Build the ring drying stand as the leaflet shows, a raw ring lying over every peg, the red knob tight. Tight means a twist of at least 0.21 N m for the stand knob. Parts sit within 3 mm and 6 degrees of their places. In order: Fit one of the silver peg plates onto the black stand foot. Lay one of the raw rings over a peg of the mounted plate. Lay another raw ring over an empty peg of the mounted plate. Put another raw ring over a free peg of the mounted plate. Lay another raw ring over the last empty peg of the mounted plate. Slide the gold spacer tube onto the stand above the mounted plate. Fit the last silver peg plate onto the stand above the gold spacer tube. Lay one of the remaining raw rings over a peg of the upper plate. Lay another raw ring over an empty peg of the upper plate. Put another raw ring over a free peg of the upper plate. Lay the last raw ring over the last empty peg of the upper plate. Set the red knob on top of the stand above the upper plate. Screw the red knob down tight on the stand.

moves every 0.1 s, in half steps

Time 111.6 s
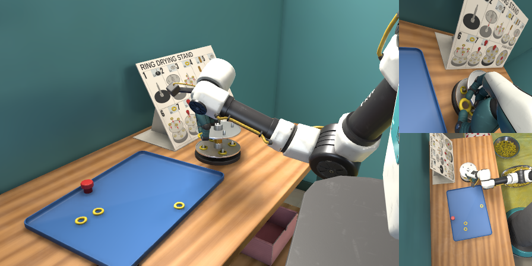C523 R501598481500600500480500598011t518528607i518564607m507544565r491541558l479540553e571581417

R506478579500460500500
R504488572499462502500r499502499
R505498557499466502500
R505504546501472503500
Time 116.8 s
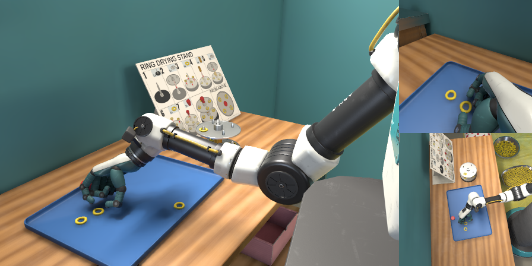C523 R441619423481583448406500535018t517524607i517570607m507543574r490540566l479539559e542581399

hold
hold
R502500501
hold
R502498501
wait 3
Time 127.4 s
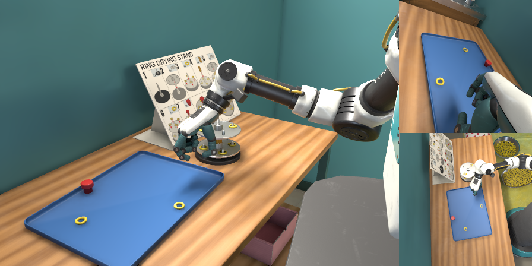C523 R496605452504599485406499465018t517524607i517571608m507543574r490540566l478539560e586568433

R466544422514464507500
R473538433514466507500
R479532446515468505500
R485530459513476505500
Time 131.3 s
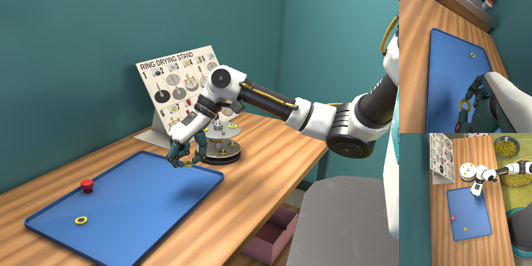C523 R492603450500600500410500456012t517528607i518565608m507544565r490540558l478541553e582573428

R527438597500524500500
R528444599500526500500r499502499l500500499
R531454604500528500500
R532462607499530502500
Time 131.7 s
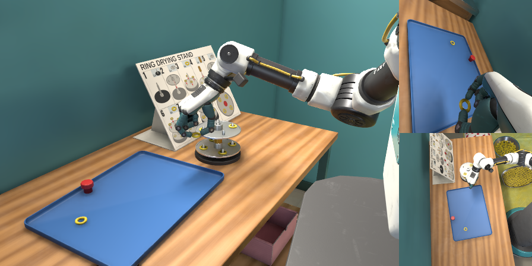C523 R497593470500600500404500472012t517528607i518565608m507544565r490542557l478541552e587560439

R532476611499532502500
R534488612500532500500
R533502614500532500500
R533512614502532501500
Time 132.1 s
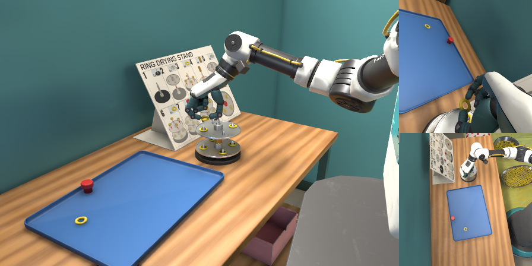C523 R503590491500600499400500493012t517528607i518565608m507544565r490542557l478541552e587553443

R532520607502532501500
R529522597503532499500
R522524580503526499500
R516526561502520501500
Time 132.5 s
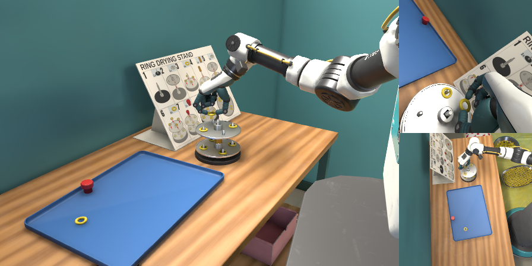C523 R508594509500600500401500513012t517528607i518565608m507544565r490542557l478541552e580552444

R513528541502514501500
R510530525
R506522513501504498500
hold
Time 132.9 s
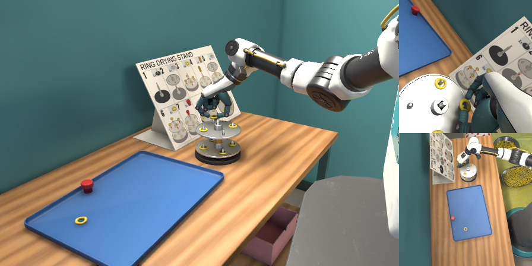C523 R509598513500600500402500518012t517528607i518565608m507544565r490542557l478541552e575552444

R501504503
hold
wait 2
R502512501
R501522498502500501500
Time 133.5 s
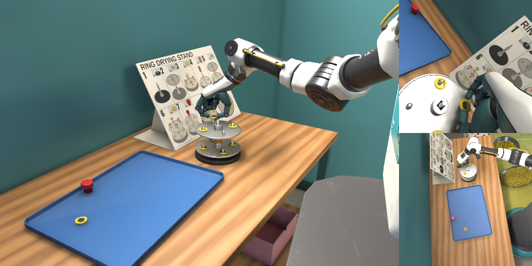C523 R509599513500600500402500518012t517528607i518565608m507544565r490542557l478541552e575552444

R501528498
R502524501
hold
hold
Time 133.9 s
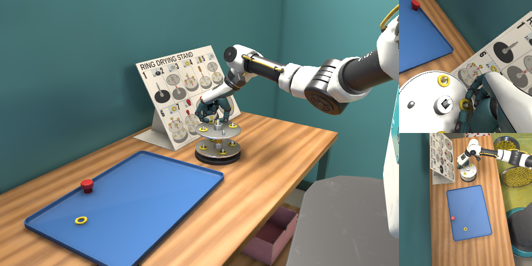C523 R509603513500600501402500518012t517528607i518565608m507544565r490542557l478541552e574553443

hold
Rt501502499i500497499
Rt500501500i500499500
Rt500499500i500501500
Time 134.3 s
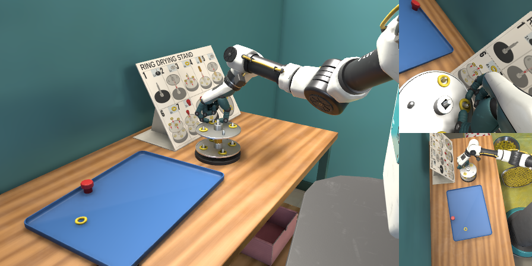C523 R509603513500600501402500518012t518528607i518565608m507544565r490542557l478541552e574553443

Rt499496501i500503500
Rt499495502i500504500
Rt499497500i499504500m500499503r500500502l500500502
Rt500499499m500500506r500500504
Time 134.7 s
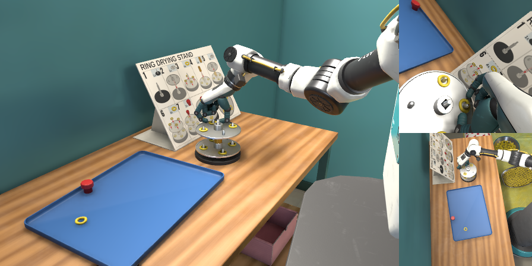C523 R509603513500600501402500518018t517523608i517569608m507544566r490542558l478541553e574553443

Rm500500506r500499504l501498505
R502500501m500500506r500500504
R501482498497502501500r500500502l501499504
R494460492493504502500m500500503r500500502
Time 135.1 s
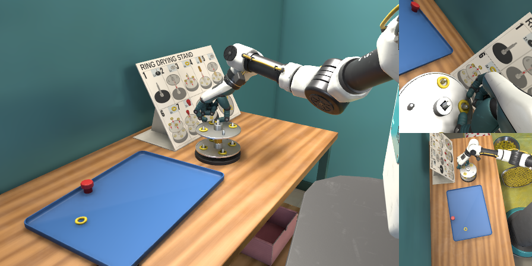C523 R508600513500600500402500519018t517523607i517570608m507544573r490542563l479539558e574553443

R479452469489508502500r500500502l500500502
R458462445486510503500
R443490422485510505500r500499501
R434510411485510505500r500499501
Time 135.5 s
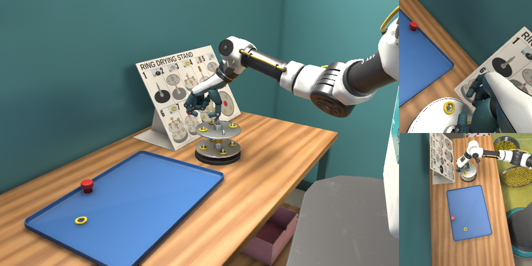C523 R499594501497600491403499525019t517523607i517570608m507544574r490541565l478539559e577555442

R432524405483510505500
R430526405483512505500r500499501
R432526405485512505500
R430526405485510505500
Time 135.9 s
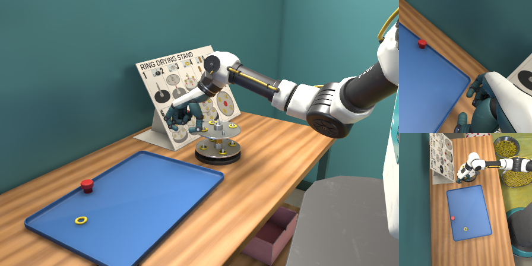C523 R485599483493598482405499532019t517523607i517570608m507544574r490540566l478539559e574564436

R432524405485510505500
R431526407485510505500
R432526405485512505500
R432526405485512505500
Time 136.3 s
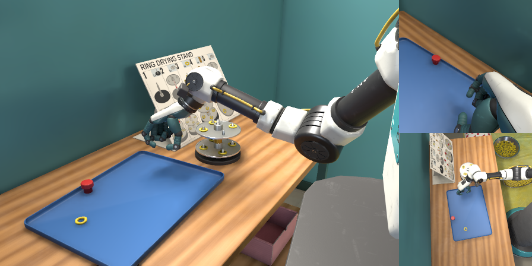C523 R471603464488596473408500539019t517523607i517570608m507544574r490540566l478539559e565574425

R432524405485512507500
R432526405487510508500
R433524408487510508500
R432526405487512508500
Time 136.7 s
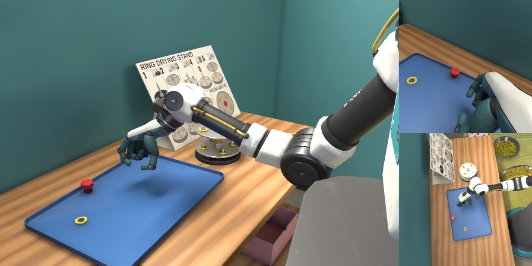C523 R457608446481592465411499546019t517523607i517570608m507544574r490540566l478539559e556581411

R432524405487512508500
R432526405486512510500
R433524408484512509500
R436526411485512507500
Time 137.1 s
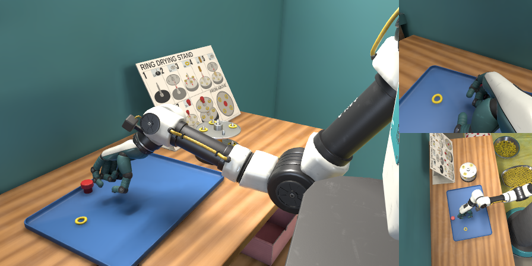C523 R442612428473587458415499553019t517523607i517570608m507544574r490540566l478539559e546584396

R445524423487510506500
R457526436489508507500
R471528458494506506500
R482528472496504505500
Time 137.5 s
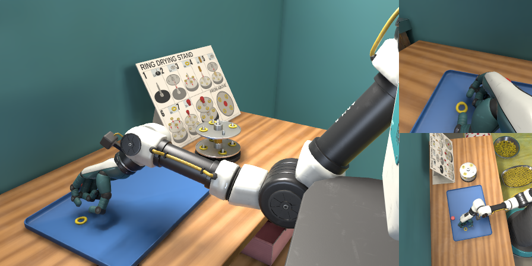C523 R434617416468583455418500557019t517523607i517570608m507544574r490540566l478539559e541584386

R492518487
hold
R502502501
hold
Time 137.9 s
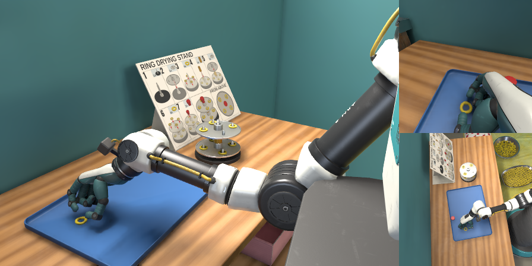C523 R433619415467583454418499558019t517523607i517570608m507544574r490540566l478539559e540584384

hold
R499512504498502499500
R497526508
R497532508
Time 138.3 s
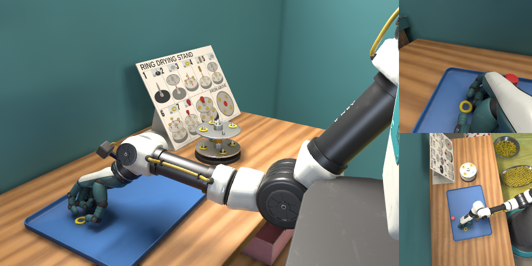C523 R432622415467583454419500558019t517523607i517570608m507544574r490540566l478539559e539583384

R501526504
R502514501
hold
R504504501
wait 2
Rt501505500i501495500
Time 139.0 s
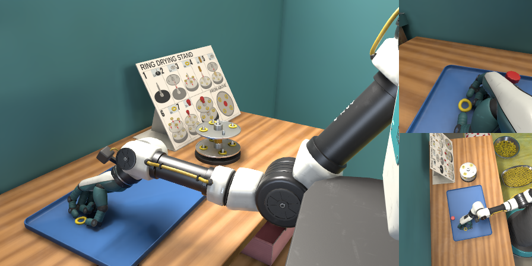C523 R432624416467583454419500558019t517523607i517570608m507544574r490540566l478539559e539583385

hold
Rt500505500i500495500
Ri501495500
Ri501495500
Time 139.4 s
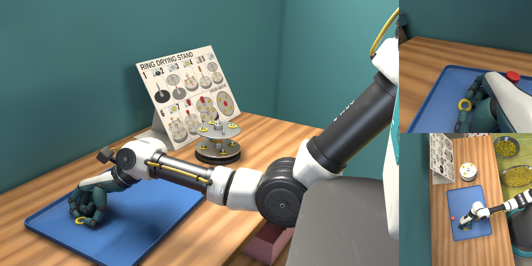C523 R432624416467583454419500558011t518528607i517565608m507544574r490540566l478539559e539583385

Rt499498500i500499500
Rt500500498i500498498m500500499
Rt500502498i500497498m500500497r500500497l501500497
R508496503500504500500
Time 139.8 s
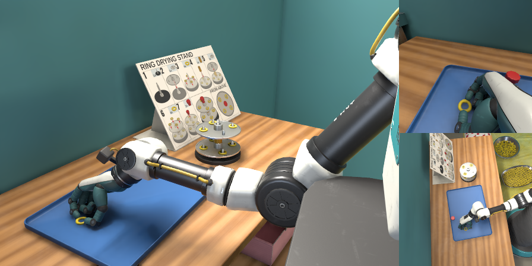C523 R432624416467583454419500558011t518527606i518563607m507544573r490540565l479539559e539583385

R513480507500508500500t500504499i500496499m500500497
R522466516500516500500m500500497r500500497l501500497
R534462529500522500500t500502500i501496499m500500497
R554470545498528499500t500501499m500500497l500501498
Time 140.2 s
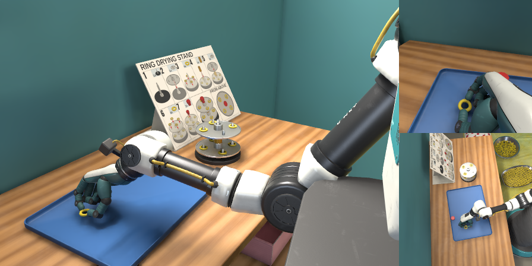C523 R435619418463583458424500566010t518529607i518563608m507544569r490540561l479539555e542585383

R569474561500532500500i501497499r500501499
R583474572500534500500
R587476576500534500500i500497498
R589476577500534500500i500496498
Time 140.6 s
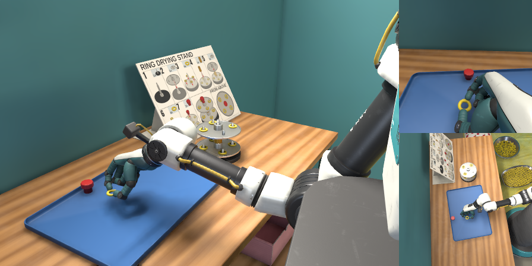C523 R449613431455583467441500581010t518528606i518563608m507544567r490541560l479540554e554590386

R587478576500534500500t499502499r500501499
R589476579500534500500m500500499l500501499
R589478579500534500500i501495498m500500498r500501498
R589478579500534500500t500503498l500501499
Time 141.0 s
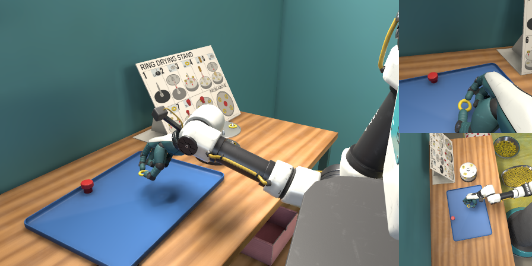C523 R466609446449583478460500592010t518529607i518563608m507544566r490542559l478541554e569591394

R587478578500534500500r500501498l500500499
R589476579500536500500t500502498i501496498
R589476579500536500500t499500499i500497499m500500501r499500500
R587476576500536500500r500499501l501500501
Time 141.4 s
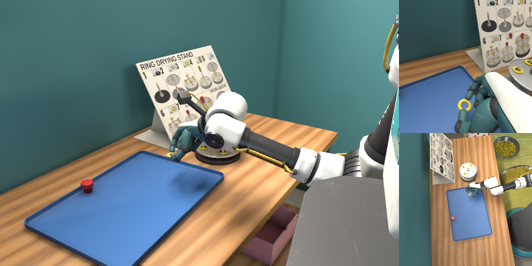C523 R482604461445583490483500599010t518529607i518563608m507544565r490542558l478541553e584588406

R587478576500536500500t499501499m500500502r500499502
R587478576500536500500l501500502
R587478578500536500500
R584478575500536500500
